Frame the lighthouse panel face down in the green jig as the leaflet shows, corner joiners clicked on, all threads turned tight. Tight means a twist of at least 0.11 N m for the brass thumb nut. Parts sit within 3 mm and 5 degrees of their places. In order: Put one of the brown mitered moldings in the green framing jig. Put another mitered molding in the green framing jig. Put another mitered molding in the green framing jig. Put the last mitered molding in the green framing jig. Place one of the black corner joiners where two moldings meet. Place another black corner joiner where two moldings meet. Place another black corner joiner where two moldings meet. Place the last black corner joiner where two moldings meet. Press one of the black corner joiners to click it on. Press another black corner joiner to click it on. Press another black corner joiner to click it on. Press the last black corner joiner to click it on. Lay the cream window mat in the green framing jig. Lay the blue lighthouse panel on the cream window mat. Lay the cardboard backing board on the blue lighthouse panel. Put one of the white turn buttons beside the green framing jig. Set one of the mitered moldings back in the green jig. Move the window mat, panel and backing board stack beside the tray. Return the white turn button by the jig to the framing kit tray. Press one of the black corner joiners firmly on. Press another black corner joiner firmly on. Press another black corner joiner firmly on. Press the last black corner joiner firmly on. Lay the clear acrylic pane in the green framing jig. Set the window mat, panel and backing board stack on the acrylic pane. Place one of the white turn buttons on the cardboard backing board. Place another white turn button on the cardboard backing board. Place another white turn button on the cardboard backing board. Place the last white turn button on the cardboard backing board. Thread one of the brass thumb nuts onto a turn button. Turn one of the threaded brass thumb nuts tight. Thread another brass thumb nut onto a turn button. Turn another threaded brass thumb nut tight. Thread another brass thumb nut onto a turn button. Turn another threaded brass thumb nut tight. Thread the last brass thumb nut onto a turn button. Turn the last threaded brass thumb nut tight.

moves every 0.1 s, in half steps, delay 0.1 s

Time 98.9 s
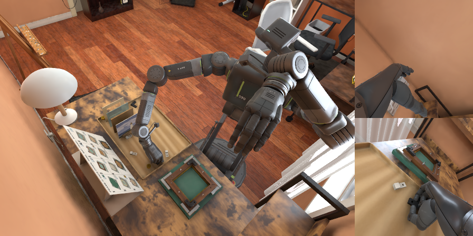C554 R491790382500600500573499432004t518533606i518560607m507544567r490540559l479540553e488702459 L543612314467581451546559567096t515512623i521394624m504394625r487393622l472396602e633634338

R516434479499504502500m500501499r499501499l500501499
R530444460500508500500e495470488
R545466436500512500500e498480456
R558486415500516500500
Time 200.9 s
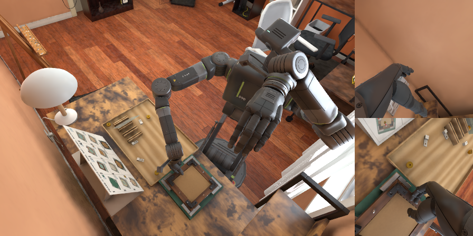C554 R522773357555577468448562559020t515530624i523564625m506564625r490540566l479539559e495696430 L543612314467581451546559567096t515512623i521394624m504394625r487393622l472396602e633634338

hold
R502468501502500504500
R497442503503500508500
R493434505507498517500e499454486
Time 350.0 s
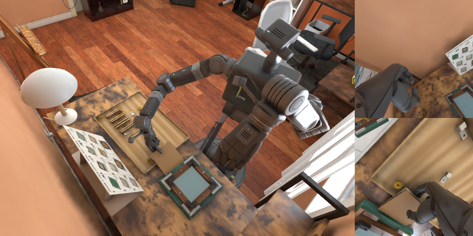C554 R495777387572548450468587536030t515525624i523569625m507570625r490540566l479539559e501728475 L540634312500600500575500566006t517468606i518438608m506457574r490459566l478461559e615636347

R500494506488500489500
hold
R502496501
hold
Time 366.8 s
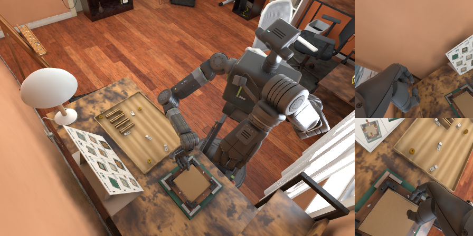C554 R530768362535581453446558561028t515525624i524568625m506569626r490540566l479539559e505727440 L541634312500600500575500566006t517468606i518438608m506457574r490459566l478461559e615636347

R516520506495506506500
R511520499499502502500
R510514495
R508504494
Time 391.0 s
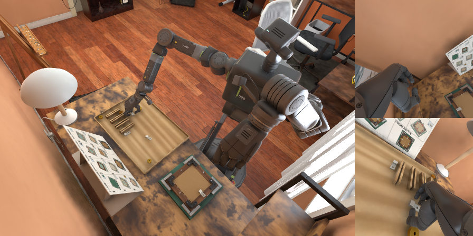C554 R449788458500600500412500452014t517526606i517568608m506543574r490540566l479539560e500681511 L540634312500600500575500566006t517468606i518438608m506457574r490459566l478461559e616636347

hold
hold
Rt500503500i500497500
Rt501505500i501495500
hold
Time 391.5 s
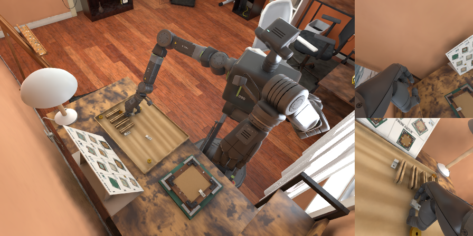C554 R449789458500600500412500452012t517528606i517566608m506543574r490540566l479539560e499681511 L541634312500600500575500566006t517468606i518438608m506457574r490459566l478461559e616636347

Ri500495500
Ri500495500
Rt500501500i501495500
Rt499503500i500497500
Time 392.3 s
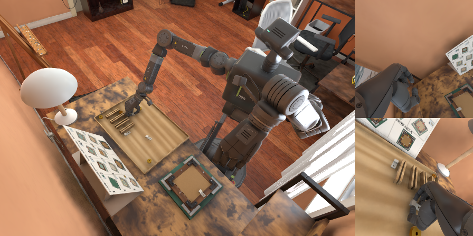C554 R449789458500600500412500452004t518532606i518560608m506543573r490540565l479539559e500681511 L541634312500600500575500566006t517468606i518438608m506457574r490459566l478461559e616636347

Rt500505498i501493497m500500497r500500497l501500497
Rm500500497r500500497
Rm500500497r500500497l500500498
Rm500500497r500500497l500500498
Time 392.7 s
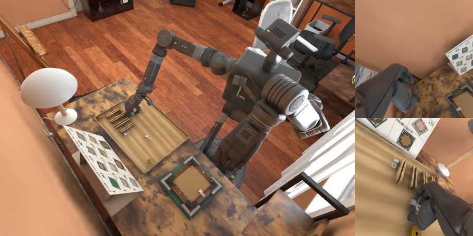C554 R449789458500600500412500452004t518533606i518560608m506543569r490540561l479539555e499681511 L540634312500600500575500566006t517468606i518438608m506457574r490459566l478461559e616636347

hold
R501484498m500500497r500501497l500501498
R500456500
R504434498
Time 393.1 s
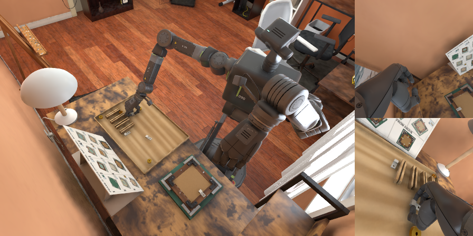C554 R449787458500600500412500452004t518533606i518560608m506544565r491541558l479540553e501680513 L540634312500600500575500566006t517468606i518438608m506457574r490459566l478461559e616636347

R511428491500498500500m500501498r499501499l500501499
R526438470500496500500
R546458444500492500500
R561480424500490500500r500501499l500501499
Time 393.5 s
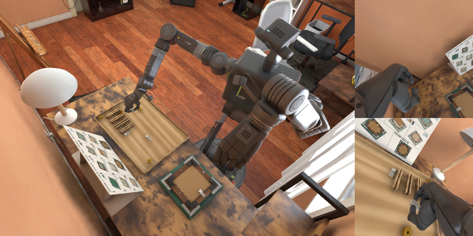C554 R452775454500600500413500451004t518533606i518560608m506544563r490542557l478541551e504675517 L541634312500600500575500566006t517468606i518438608m506457574r490459566l478461559e616636347

R568492413500488500500
R572498409500488500500
R573498410500486500500
R572498411500488500500
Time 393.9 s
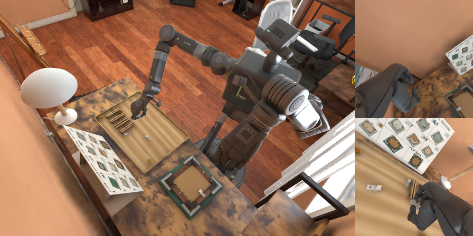C554 R465774437500600500417500444004t518533606i518560608m506545563r490542556l478542551e500679512 L540634312500600500575500566006t517468606i518438608m506457574r490459566l478461559e616636347

R572496411500488500500
R573498410500488500500
R572498411500490500500
R572498411500492500500e470538428
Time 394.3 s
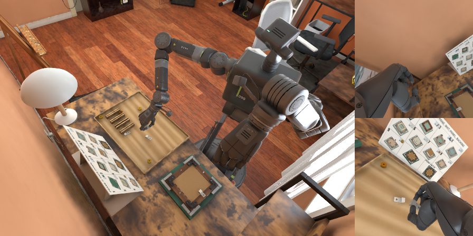C554 R479773419500600500422500437004t518533606i518560608m506545563r490542556l478542551e494687501 L541634312500600500575500566006t517468606i518438608m506457574r490459566l478461559e616636347

R573498410498492499500e471534421
R572496411500494500500
R573498413500494500500
R573498413
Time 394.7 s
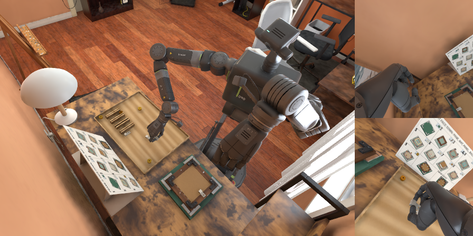C554 R491773403500600500425500434004t518533606i518560608m506545563r490542556l478542551e490692489 L540634312500600500575500566006t517468606i518438608m506457574r490459566l478461559e615636347

R572498414
R571496413500498500500e499536395
R572498411e507534389
R573498410e514532387
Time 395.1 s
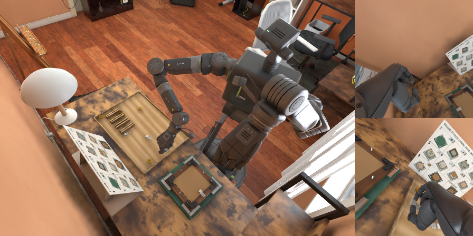C554 R505773385500600500427500432004t518533606i518560608m506545563r490542556l478542551e488701469 L540634312500600500575500566006t517468606i518438608m506457574r490459566l478461559e615636347

R575498411e522532389
R571496413e528526395
R568496416e533522401
R558500431499498502500
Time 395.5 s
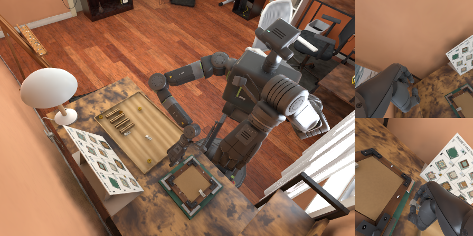C554 R521773365500600500427500432004t518533606i518560608m506545563r490542556l478542551e494708442 L540634312500600500575500566006t517468606i518438608m506457574r490459566l478461559e615636347

R539508455
R521510479
R508506494
hold
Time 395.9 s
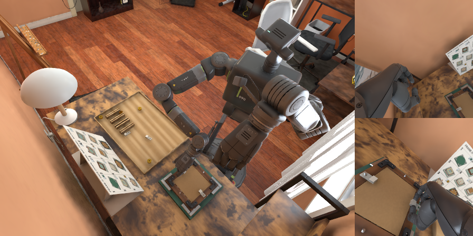C554 R528775357500600500427500431004t518533606i518560608m506545563r490542556l478542551e497710435 L541634312500600500575500566006t517468606i518438608m506457574r490459566l478461559e615636347

hold
hold
hold
hold
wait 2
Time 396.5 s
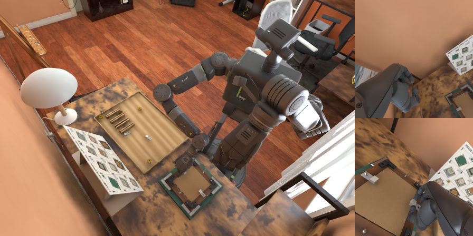C554 R528775357500600500427500431004t518533606i518560608m506545563r490542556l478542551e497710435 L540634312500600500575500566006t517468606i518438608m506457574r490459566l478461559e615636347

hold
R503502503
R504506501
R504508501
R504508501
hold
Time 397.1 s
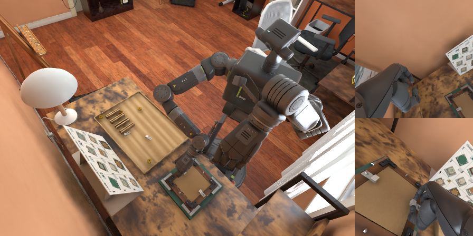C554 R528777357500600500427500431004t518533606i518560608m506545563r490542556l478542551e498711435 L540634312500600500575500566006t517468606i518438608m506457574r490459566l478461559e615636347

hold
hold
R502502501
R502506501
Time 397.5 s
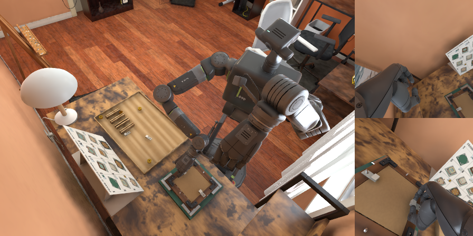C554 R528778357500600500427500431004t518533606i518560608m506545563r490542556l478542551e498712435 L540634312500600500575500566006t517468606i518438608m506457574r490459566l478461559e615636347

R502510501
R501510498500500503500
hold
hold
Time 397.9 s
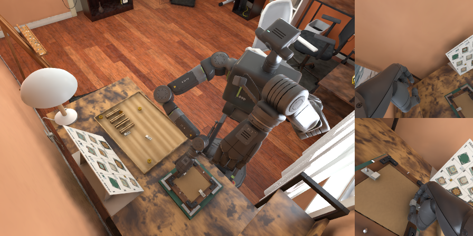C554 R528780357499600500427499431004t518533606i518560608m506545563r490542556l478542551e498713435 L540634312500600500575500566006t517468606i518438608m506457574r490459566l478461559e615636347

hold
Rt501503499i501494497
Rt500501500i500498499
Rt500499500i500501500
Rt500499500
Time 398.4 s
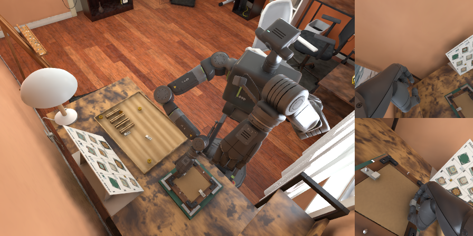C554 R528780357499600500427499431005t518532607i518560608m506545563r490542556l478542551e498713435 L540634312500600500575500566006t517468606i518438608m506457574r490459566l478461559e615636347

R502498501t500498500i500502500
Rt500497501i500502500
Rt499494501i499506500m500500502r500499502l500499501
Rt499497499i499505499m500499506r500497503
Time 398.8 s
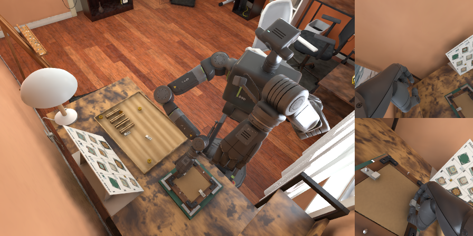C554 R528780357499600500427499431008t518530607i518562608m506545563r490542556l478542551e498713435 L540634312500600500575500566006t517468606i518438608m506457574r490459566l478461559e615636347

Rt500499499m500498507r500499506l501498505
Rm500499507r500499504l501499504
Rm500500505r500500503l501499506
Rr500500502
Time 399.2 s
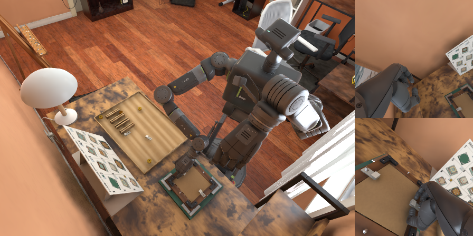C554 R528780357499600500427499431013t517527606i517567608m506543570r490540561l479540555e498713435 L540634312500600500575500566006t517468606i518438608m506457574r490459566l478461559e615636347

Rm500501502r500500502l500499503
Rr500500502
Rr500500502l500500501
Rr500500502
R502478501i500499500
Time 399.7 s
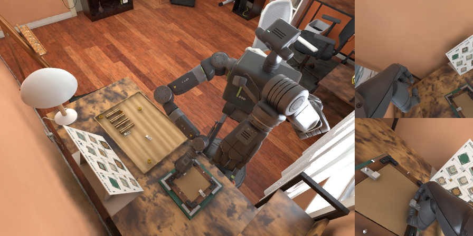C554 R528780357499600500427499431013t518527606i517567608m506544574r490540565l478539559e498713435 L540634312500600500575500566006t517468606i518438608m506457574r490459566l478461559e615636347

R500442503e486470501
R486426519500498500500t500499500i500501500e473456519
R459442550500494500500i500501500
R436468574501490498500
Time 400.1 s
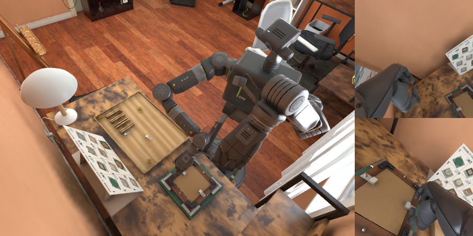C554 R526770359499600500428499431014t518527606i517567608m506544574r490540566l478539560e494706440 L541634312500600500575500566006t517468606i518438608m506457574r490459566l478461559e615636347

R424484585500486500500
R424494587500486500500e469458624
R424498590500486500500
R425498586500488500500
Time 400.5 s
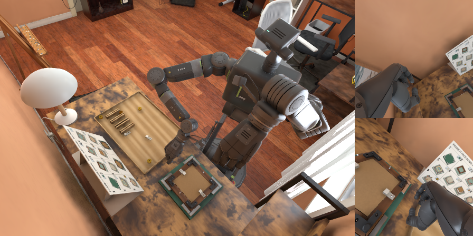C554 R511767376499600500435499424014t518526606i517568608m506544574r490540566l478539560e487698464 L540634312500600500575500566006t517468606i518438608m506457574r490459566l478461559e615636347

R425498586500488500500
R424498587500488500500
R422498589501486498500
R422498589501486498500
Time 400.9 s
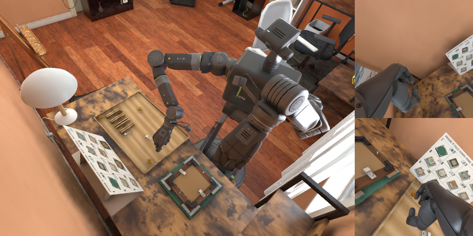C554 R495767394499600500441499419014t518526606i517568608m506544574r490540566l478539560e489691488 L540634312500600500575500566006t517468606i518438608m506457574r490459566l478461559e616636347

R422498586500488500500
R428508583500488500500
R433524577500490500500
R451544556500492500500
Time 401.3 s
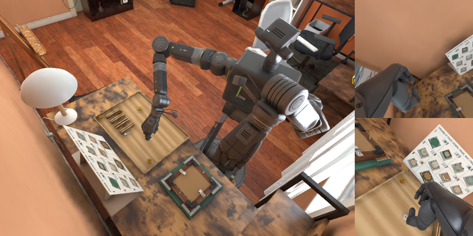C554 R482768409500600500448500414014t518526606i517568608m506544574r490540566l478539560e494685501 L540634312500600500575500566006t517468606i518438608m506457574r490459566l478461559e616636347

R475564529
R493558508
R503532500
hold
